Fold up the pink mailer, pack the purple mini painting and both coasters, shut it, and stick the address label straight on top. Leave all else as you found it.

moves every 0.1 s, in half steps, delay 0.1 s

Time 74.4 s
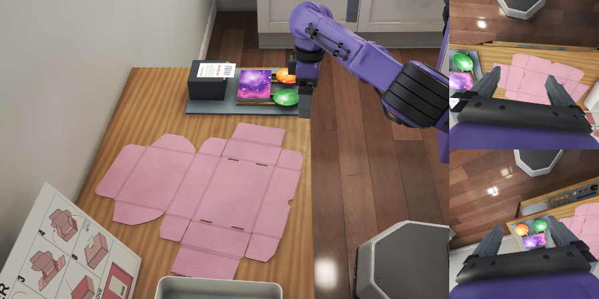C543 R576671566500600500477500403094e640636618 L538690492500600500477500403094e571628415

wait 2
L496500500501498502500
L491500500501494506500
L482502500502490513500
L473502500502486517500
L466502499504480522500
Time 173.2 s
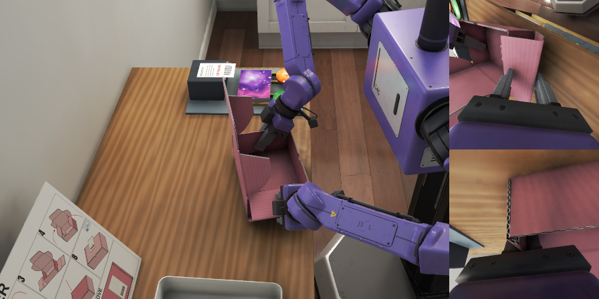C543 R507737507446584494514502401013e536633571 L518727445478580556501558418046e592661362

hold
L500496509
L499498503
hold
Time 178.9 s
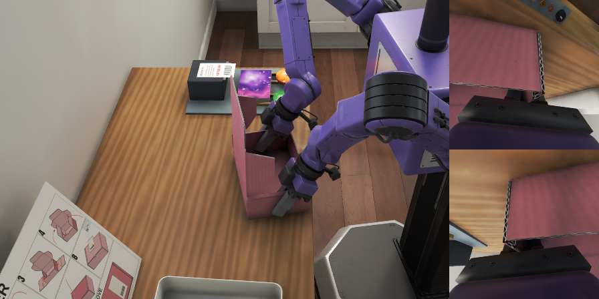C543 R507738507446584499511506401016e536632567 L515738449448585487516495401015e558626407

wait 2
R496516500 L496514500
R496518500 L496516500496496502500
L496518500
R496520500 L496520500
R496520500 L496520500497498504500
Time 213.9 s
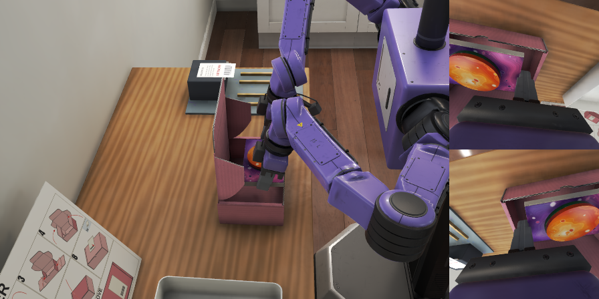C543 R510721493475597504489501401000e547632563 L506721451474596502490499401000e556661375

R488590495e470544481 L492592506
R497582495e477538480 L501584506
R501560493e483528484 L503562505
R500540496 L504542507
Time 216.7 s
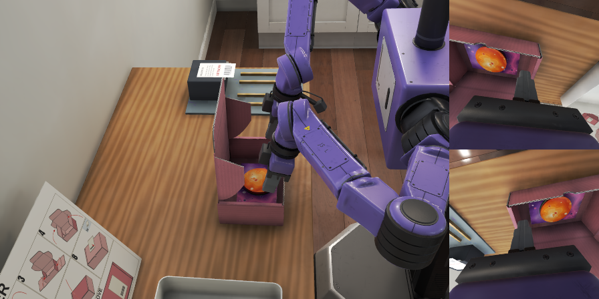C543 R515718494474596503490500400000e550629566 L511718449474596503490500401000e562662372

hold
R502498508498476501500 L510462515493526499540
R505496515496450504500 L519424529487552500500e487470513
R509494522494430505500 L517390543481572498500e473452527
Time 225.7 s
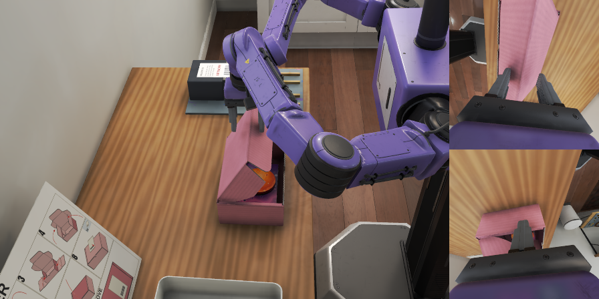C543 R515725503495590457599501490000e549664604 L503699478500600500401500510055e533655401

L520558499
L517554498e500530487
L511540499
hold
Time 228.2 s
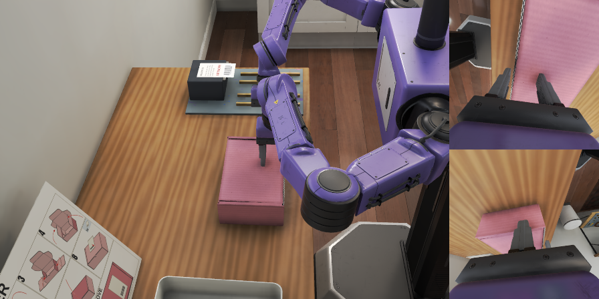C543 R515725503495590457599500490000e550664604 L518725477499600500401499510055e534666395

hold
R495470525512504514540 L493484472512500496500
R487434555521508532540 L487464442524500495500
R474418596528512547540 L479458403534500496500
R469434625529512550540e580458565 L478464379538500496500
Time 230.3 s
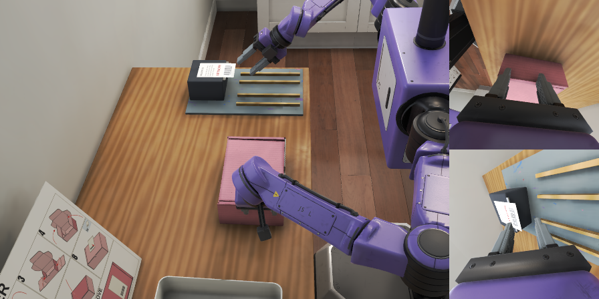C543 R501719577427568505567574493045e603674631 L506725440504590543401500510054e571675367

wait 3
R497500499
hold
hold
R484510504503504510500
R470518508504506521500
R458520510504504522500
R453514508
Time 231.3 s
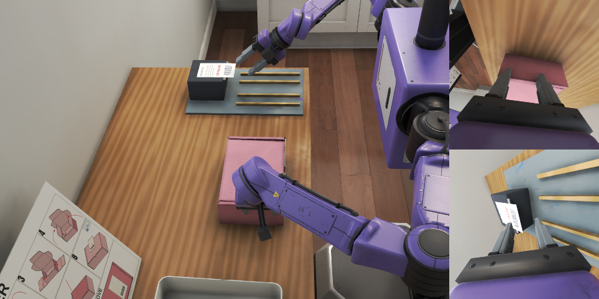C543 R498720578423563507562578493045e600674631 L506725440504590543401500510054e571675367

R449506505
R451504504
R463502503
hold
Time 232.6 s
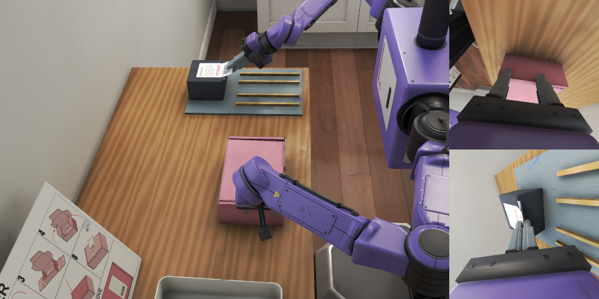C543 R489720580419557508557582494004e594672631 L506725440504590543400500510054e571675367

R494494501
R490464498
R487428491
R492398470
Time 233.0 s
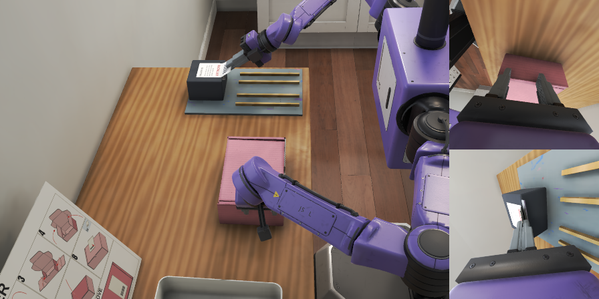C543 R488717580419558508558581493000e594671630 L506725440505590543400500510054e571675367

R504398440e462466487
R523422408e446466482
R537454386e428462473
R543480371
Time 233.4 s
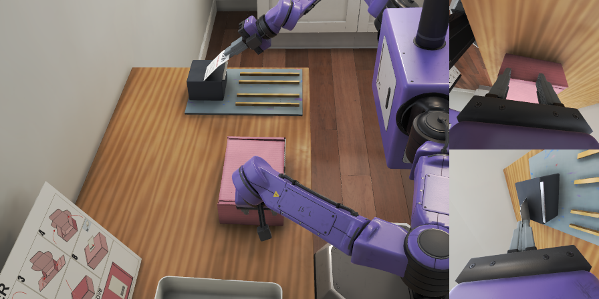C543 R489701570420559508559581493000e587665628 L506725440504590543400500510054e571675367

R539494364
R535500360
R530502358
R525504358e381440392
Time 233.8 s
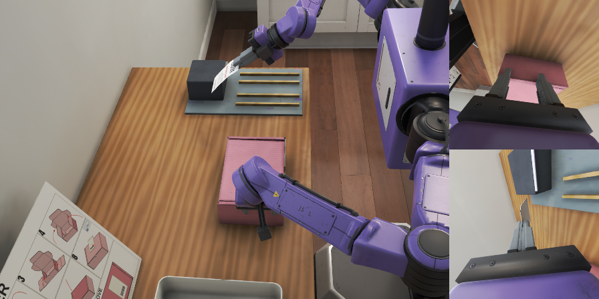C543 R496700548420559508559581493000e569655618 L506725440504590543400500510054e571675367

R522504357e388444375
R523504354e399450365
R523504354e413456358
R523504354e429460350
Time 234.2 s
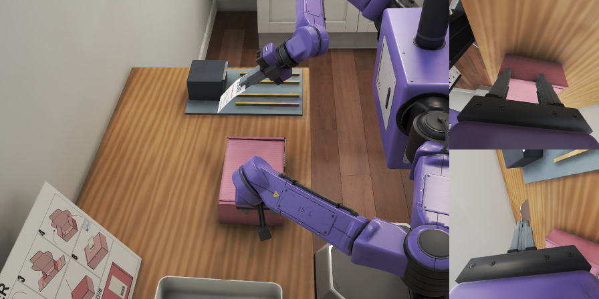C543 R500700524420559508559581493000e551646597 L506725440504590543400500510054e571675367

R524506356e444468347
R522504357500498500500e459474346
R524504356e470484350
R522504357e481492351
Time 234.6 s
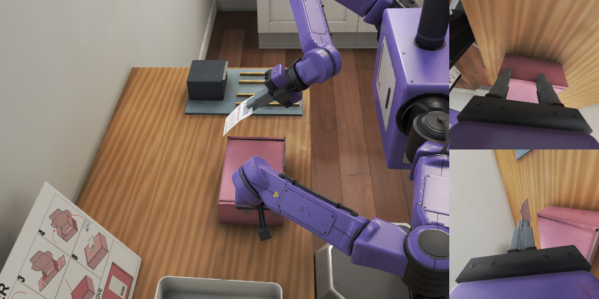C543 R503701500420559508559581493000e543641572 L506725440504590543400500510054e571675367

R523506354500498500500e491502352
R518506379e498506380
R513504422e502508428
hold
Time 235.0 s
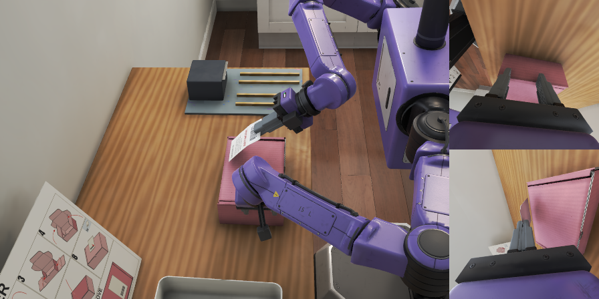C543 R507702478420559509559581494000e541642551 L506725440504590543400500510054e571675367

hold
hold
hold
R492512502
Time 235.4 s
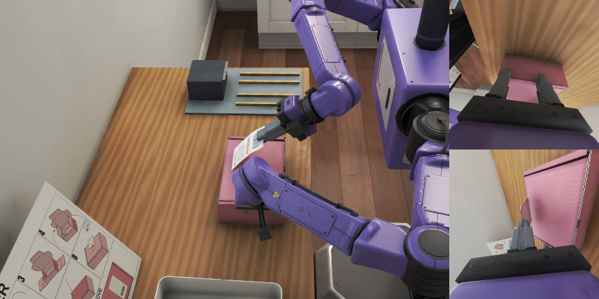C543 R507702476420559508559581494000e541642550 L506725440504590543400500510054e571675367

R487522504
R488526504
R495522503
R504518498
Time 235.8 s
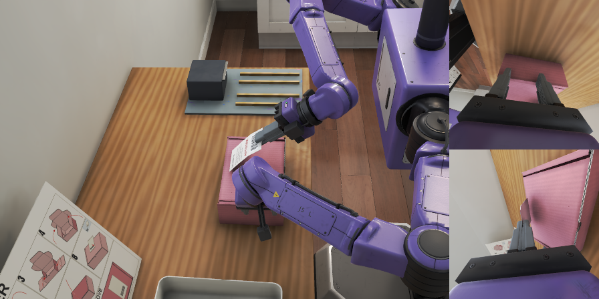C543 R506705477420559508559581494000e541643550 L506725440505590543400500510054e571675367

R511518499
R515520499
R519524497
R521530498e499508485
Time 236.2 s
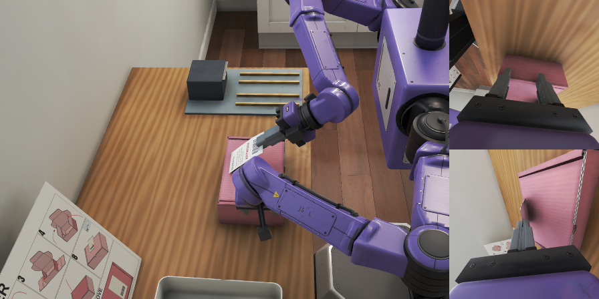C543 R508708477420559508558581494000e541644549 L506725440504590543400500510054e571675367

R525536496e497512481
R523544497e496516479
R519546497e496516479
R513536498
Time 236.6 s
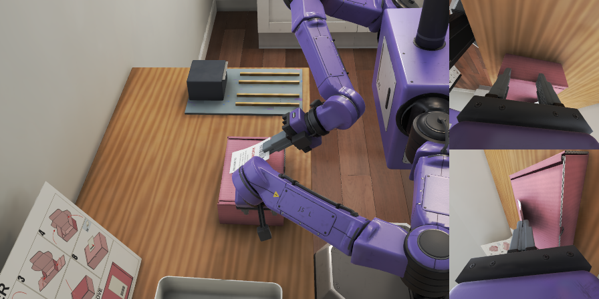C543 R512715476420559508558581494000e540646546 L506725440504590543400500510054e571675367

hold
hold
hold
hold
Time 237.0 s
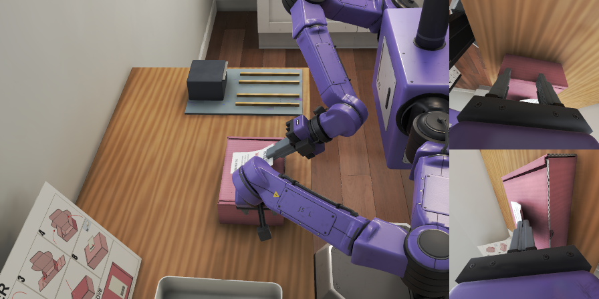C543 R513717476419559508558581494000e540647545 L506725440504590543400500510054e571675367

R497500499500500500512
hold
hold
hold
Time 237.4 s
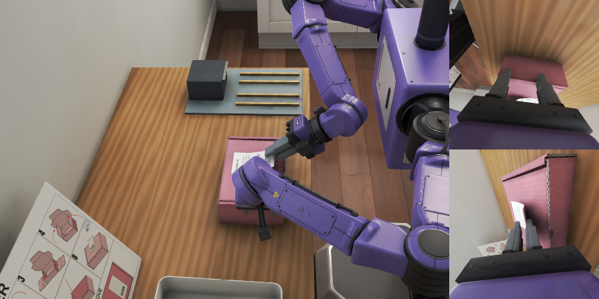C543 R513717476419559508558581494013e540647545 L506725440504590543400500510054e571675367

hold
hold
R508500498
R525496496
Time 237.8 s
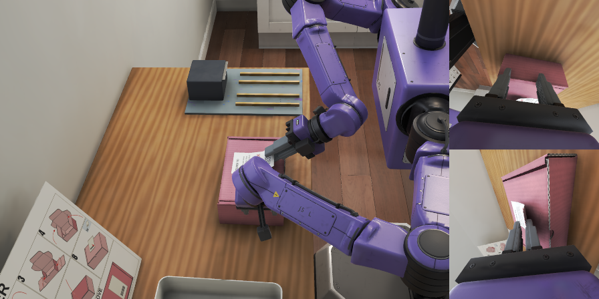C543 R513717476419559508558581494013e540646544 L506725440504590543400500510054e571675367

R540490496
R545480496
R534480496e511482490
R521486498
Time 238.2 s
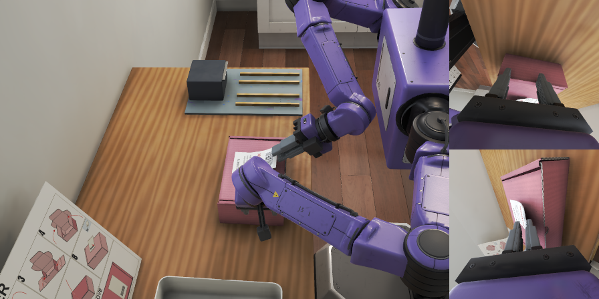C543 R519715475419559508558581494013e543643542 L506725440505590543401500510054e571675367

hold
hold
hold
R456502502501500493488
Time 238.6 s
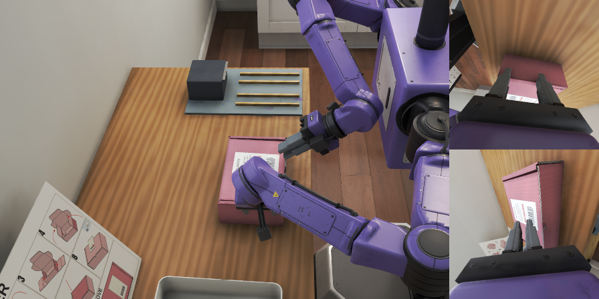C543 R521714475419559508558581494013e543642542 L506725440505590543401500510054e571675367

R416506506500500487500e470540553
R380512511499500480500e462558568
R370518513498500479500e465564564
R369526512496500479500e470566553
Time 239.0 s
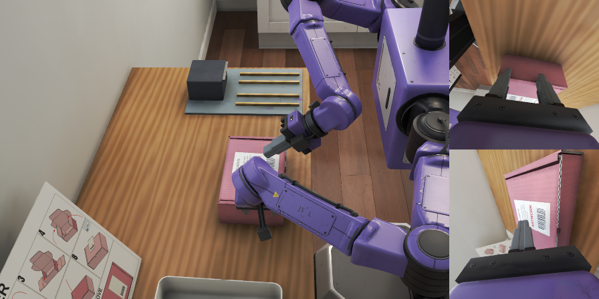C543 R503715477426567508567574493000e538650550 L506725440505590543401501510054e571675367

R378532512497500481500e477562538
R412538508
R453538505499498494500
R506530499
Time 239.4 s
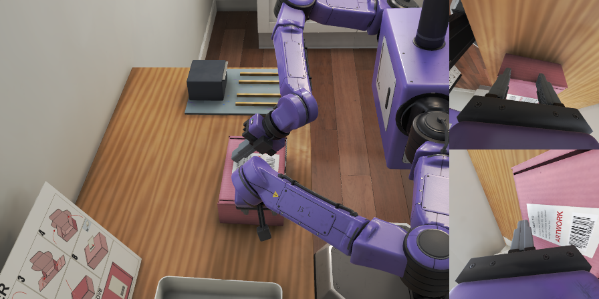C543 R490720478431572507572569493000e535658555 L506725440505590543401501510054e571675367

R545516496e501498493
R568508493e504488489
R577504493e506482486
R579504492e507480483
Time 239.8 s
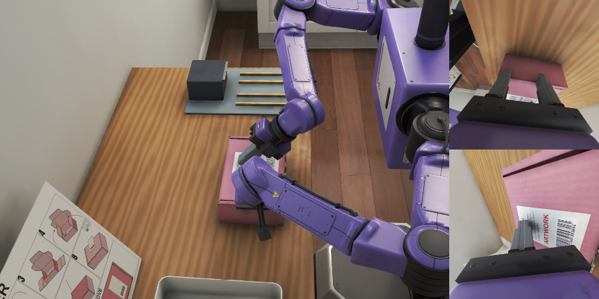C543 R499722477431572507571570493000e535657554 L506725440505590543401501510054e571675367

R579504492e509478478
R579504492e508482476
R574498492 L499506498
R555468495 L500478491
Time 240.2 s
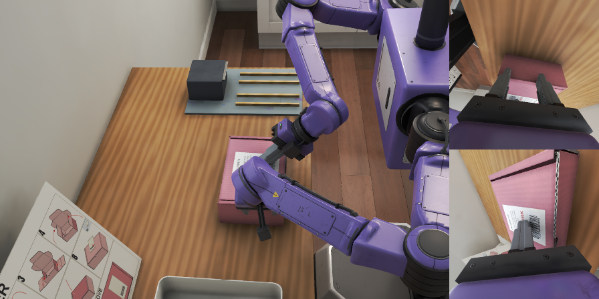C543 R512723476431572506572569493000e537653550 L506725440505590543401501510054e571675367

R532436497e516456501 L501452484
R513436498e513464507 L501446484
Re505482506
hold
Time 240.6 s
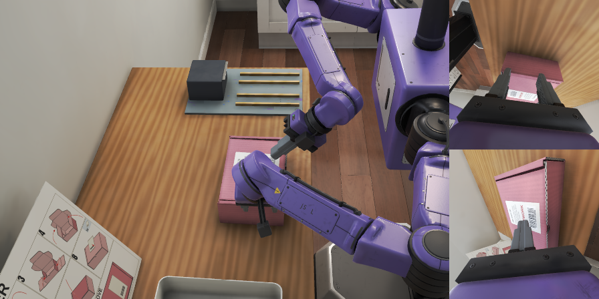C543 R516714475431572506572569493000e539648550 L506718438504591542401500510054e572674367

R498498501
hold
L500500500
hold
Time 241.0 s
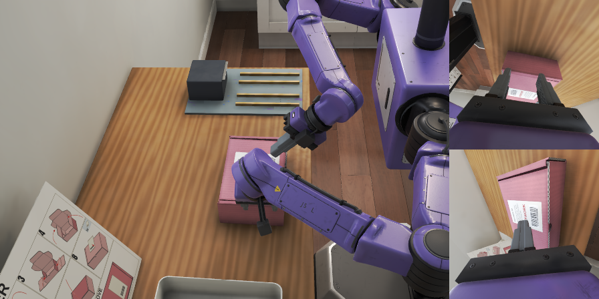C543 R516713475431572507572569493000e539647550 L506718437504591542401500510054e572674367

hold
R503500501 L501500502
hold
hold
R501500502
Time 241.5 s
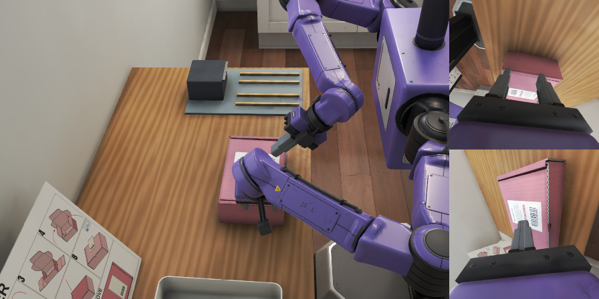C543 R516713476431572507572569493000e539647550 L506718438504591542401500510054e572674367

hold
hold
R499478530494496492540 L506478481500500500506
R500456558489492483540e497498606 L511456463
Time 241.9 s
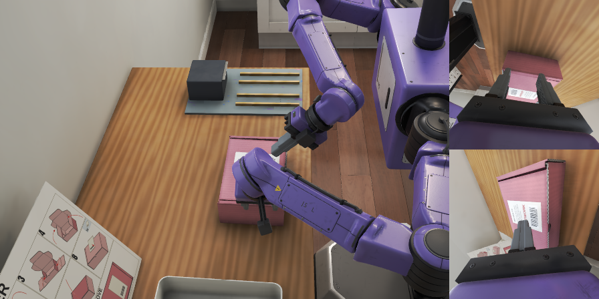C543 R516713476432573506572569493010e539647552 L506718437504591542401500510060e573674366

R500436585483490475540e502506651 L515438450
R500432594482488473521e512516662 L516434447
R500430594481488471500e525520657 L515434445
R499434588483488475500e534524644 L514438444
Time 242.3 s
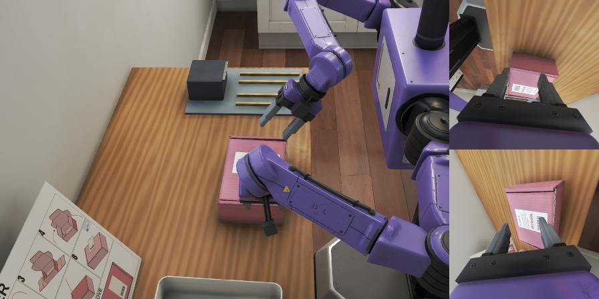C543 R516702491442582494582557491060e540648577 L509707429504591542401499510060e578673365

R500452563487492482500 L511456459
R500474536493496490500 L506476477
hold
hold
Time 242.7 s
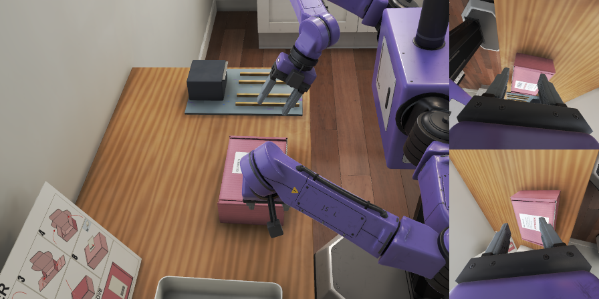C543 R516696499449585487586550491060e544651590 L510702424504591542401500510060e581673365

L499500498
hold
hold
hold
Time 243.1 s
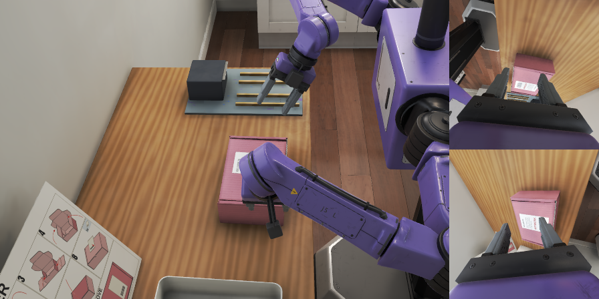C543 R516696499449585487586550491060e544651589 L510702423504591542401500510060e580673365

hold
hold
hold
hold
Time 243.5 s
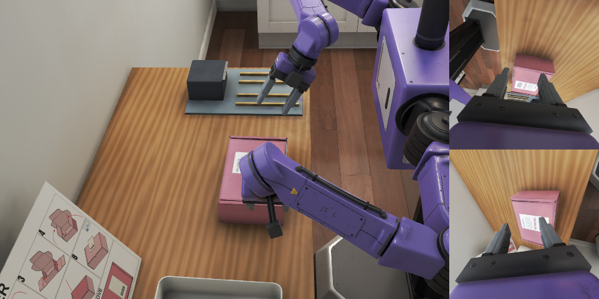C543 R516696498449585487586550491060e544651589 L510702423504591542401500510060e580673365

hold
hold
hold
hold
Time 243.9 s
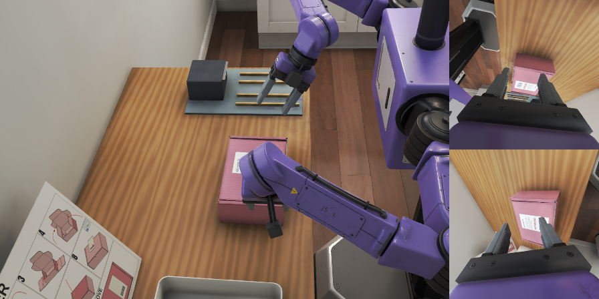C543 R516696498449585487586550491060e544651589 L510702423504591542401500510060e580673365

done
